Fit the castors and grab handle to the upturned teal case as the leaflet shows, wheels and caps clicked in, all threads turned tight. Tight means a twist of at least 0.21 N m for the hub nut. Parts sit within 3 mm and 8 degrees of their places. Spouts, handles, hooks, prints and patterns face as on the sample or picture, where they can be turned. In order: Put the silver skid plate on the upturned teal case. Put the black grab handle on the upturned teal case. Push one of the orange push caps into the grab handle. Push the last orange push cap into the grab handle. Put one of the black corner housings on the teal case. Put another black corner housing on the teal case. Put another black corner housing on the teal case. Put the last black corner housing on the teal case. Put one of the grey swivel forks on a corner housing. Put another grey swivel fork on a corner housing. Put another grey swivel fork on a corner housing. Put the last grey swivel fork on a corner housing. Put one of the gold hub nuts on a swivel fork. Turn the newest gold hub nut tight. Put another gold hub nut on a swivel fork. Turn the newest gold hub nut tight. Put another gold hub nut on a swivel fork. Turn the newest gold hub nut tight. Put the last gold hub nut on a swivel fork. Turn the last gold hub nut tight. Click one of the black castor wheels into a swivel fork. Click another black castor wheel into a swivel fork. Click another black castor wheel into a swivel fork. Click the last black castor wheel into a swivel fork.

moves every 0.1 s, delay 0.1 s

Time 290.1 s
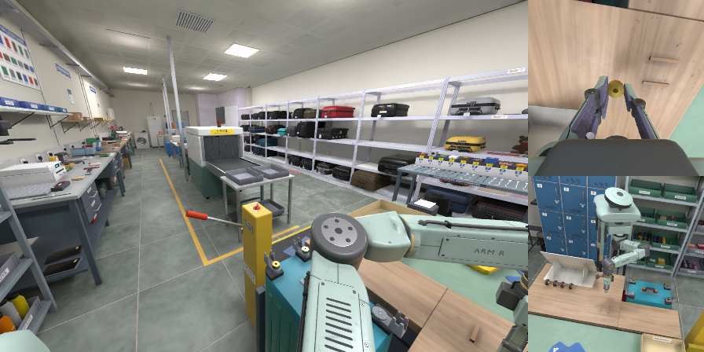C517 R623612308500600500578500563025e531558322 E537517

R454500536500497500500
R455500536500496501500e455501503
R455501536500496501500e457500500
R455502535500497501500e459503499
R456503534500497501500e461505498
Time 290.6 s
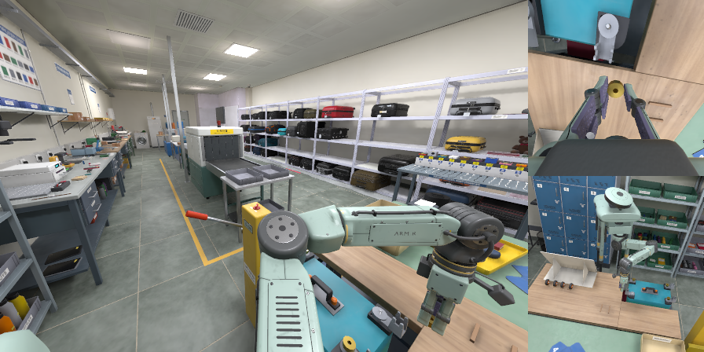C517 R597612329501600500573500568025e507559325 E537517

R465504528e470504497
R476505519500498500500
R488504510
R495502504
hold
